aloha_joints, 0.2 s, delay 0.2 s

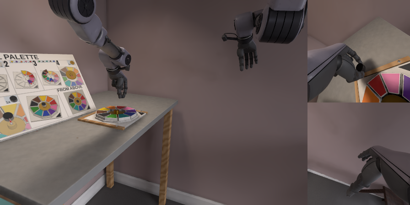R joints 4 -3 105 161 72 -171, 504 -190 241, 0 -17 -99, 98 -22 4, 96, tips 15 -12 123, 26 105 124, 5 106 125, -16 106 122, -40 102 103. L joints -26 15 94 6 -31 14, 305 377 77, 0 0 -100, -99 -11 0, 11, tips 14 -29 124, 22 -64 125, 5 -45 63, -12 -43 56, -28 -40 51. Torso joints 717. Base. Camera -523 -62 286, 92 29 -25, 32 -95 5
[-0.458, 0.269, 1.638, 0.105, -0.543, 0.239, 0.11, 0.014, -0.029, 0.124, 0.022, -0.064, 0.125, 0.005, -0.045, 0.063, -0.012, -0.043, 0.056, -0.028, -0.040, 0.051, 0.062, -0.046, 1.835, 2.817, 1.253, -2.988, 1.00, 0.015, -0.012, 0.123, 0.026, 0.105, 0.124, 0.005, 0.106, 0.125, -0.016, 0.106, 0.122, -0.040, 0.102, 0.103, 0.717, 0.000, 0.000, 0.000]

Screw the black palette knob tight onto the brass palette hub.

[-0.456, 0.271, 1.637, 0.100, -0.543, 0.243, 0.00, 0.016, -0.039, 0.122, 0.021, -0.054, 0.122, 0.005, -0.045, 0.063, -0.012, -0.043, 0.056, -0.027, -0.039, 0.052, 0.063, -0.046, 1.834, 2.820, 1.251, -2.987, 1.00, 0.015, -0.012, 0.123, 0.026, 0.105, 0.124, 0.005, 0.106, 0.125, -0.016, 0.106, 0.122, -0.040, 0.102, 0.103, 0.717, -0.030, -0.080, 0.176]
